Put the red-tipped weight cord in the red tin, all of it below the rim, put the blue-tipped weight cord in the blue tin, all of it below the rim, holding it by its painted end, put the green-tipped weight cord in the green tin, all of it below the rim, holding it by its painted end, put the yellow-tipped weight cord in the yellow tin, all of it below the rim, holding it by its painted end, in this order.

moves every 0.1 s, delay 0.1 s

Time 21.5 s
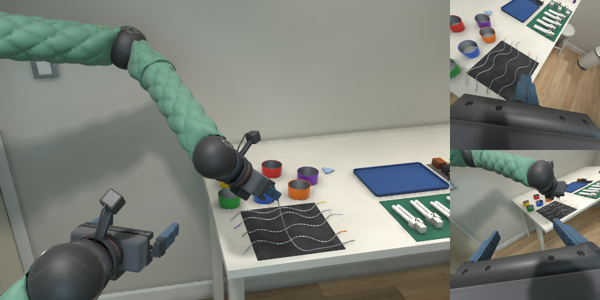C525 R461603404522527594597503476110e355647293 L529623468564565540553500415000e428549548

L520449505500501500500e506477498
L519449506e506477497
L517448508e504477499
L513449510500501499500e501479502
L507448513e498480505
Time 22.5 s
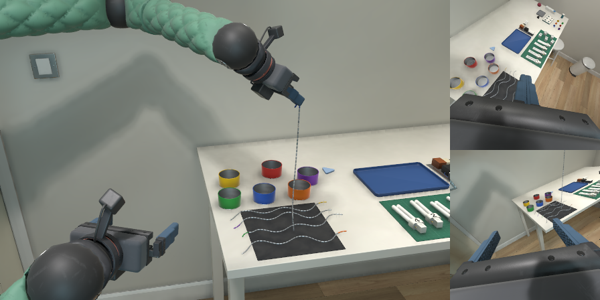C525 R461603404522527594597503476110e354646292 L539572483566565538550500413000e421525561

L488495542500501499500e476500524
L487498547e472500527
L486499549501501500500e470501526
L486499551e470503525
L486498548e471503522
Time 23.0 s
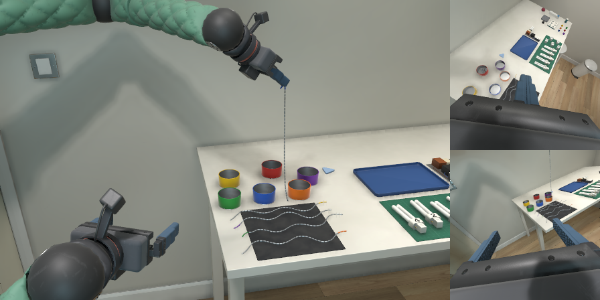C525 R461603404522527594597503476110e355647292 L533570508567565537549500413000e404525577

L487498542500501500500e474503518
L490498537e478502515
L491498532500501499500e481501512
L492498525
L493498522
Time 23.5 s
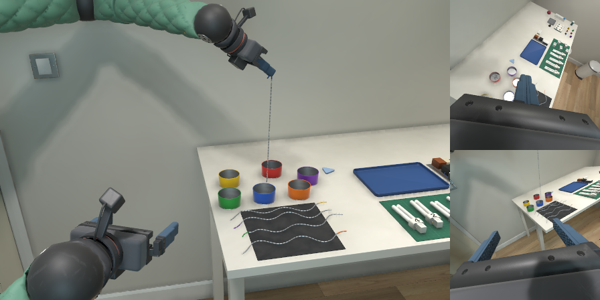C525 R461603404522527594597503476110e355646292 L528570530568564536547500412000e389525586

L494498516
L496498511
L497498506
L498498502
hold
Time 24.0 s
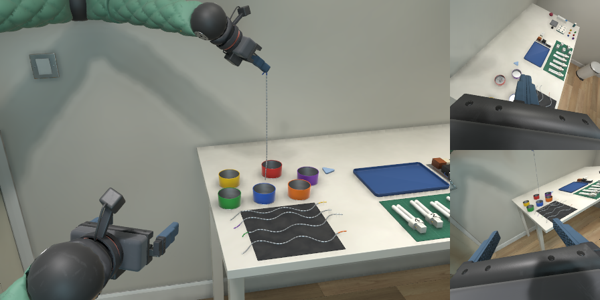C525 R461603404522527594597503476110e355646292 L526570537568564536547500412000e385525589

L499498499
hold
hold
hold
hold
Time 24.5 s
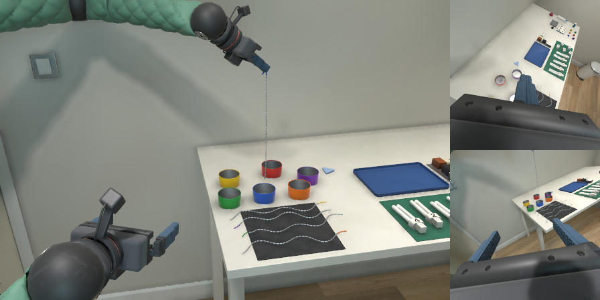C525 R461603404522527594597503476110e355646292 L526570537568564536547500412000e385525589

L499498497
L499497496
hold
hold
hold
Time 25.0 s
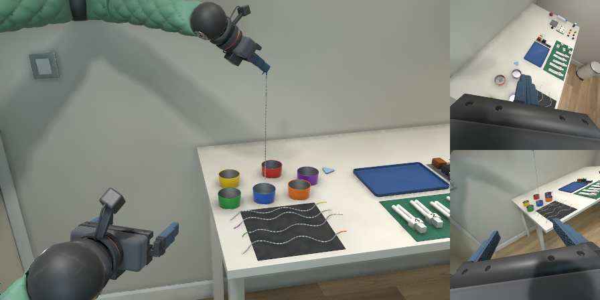C525 R461603404522527594597503476110e355646292 L526570537568564536547500412000e385525589

hold
hold
hold
L498505499
L498515500
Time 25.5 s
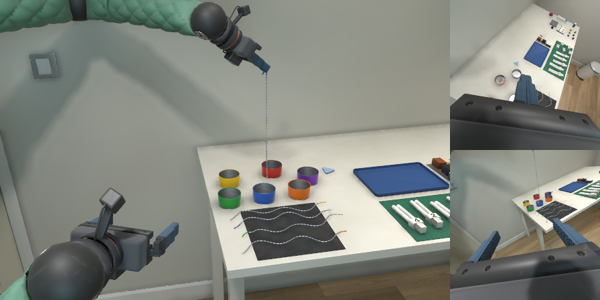C525 R461603404522527594597503476110e355646292 L526570537568564536547500412000e385526589

L498528500e506508497
L498538500
L498545499
L498549499
L499550499e510520493
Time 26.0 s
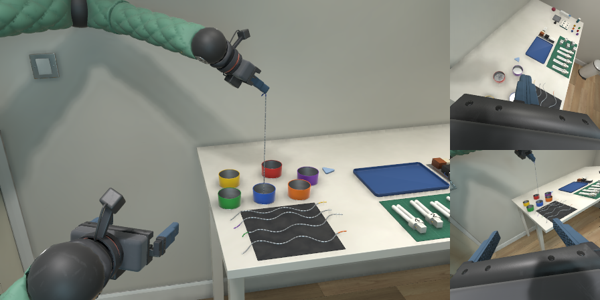C525 R461603404522527594597503476110e355647292 L526591537568564536547500412000e386534588

L499549499e511519492
L499550498e512521491
L498551498e513522490
L499550499e512522490
L499549499e512524489
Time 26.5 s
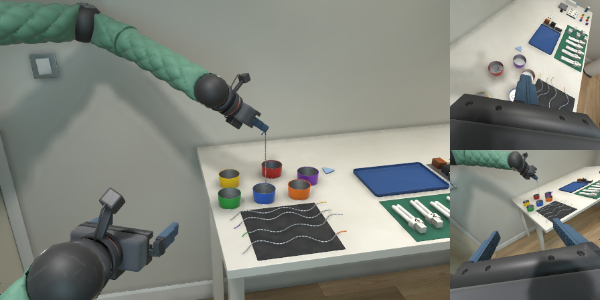C525 R461603404522527594597503476110e355647292 L526619537568564536548500412000e390544584

L499550498e512525488
L499550499e513524487
L498550499
L498548499
L499543499e513522485
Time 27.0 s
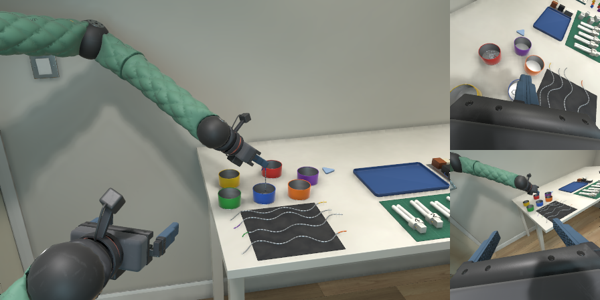C525 R461603404522527594597503476110e355647292 L526648537568564536547500412000e394557579

L499537498e521506484
L499525498e524493485
L500513499e522490487
L499504500e513494492
Le507499495
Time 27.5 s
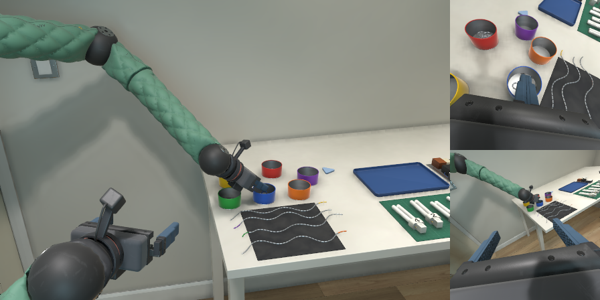C525 R461603404522527594597503476110e355647292 L526664537568564536547500412000e402555574

hold
hold
hold
hold
L499498499500500500520
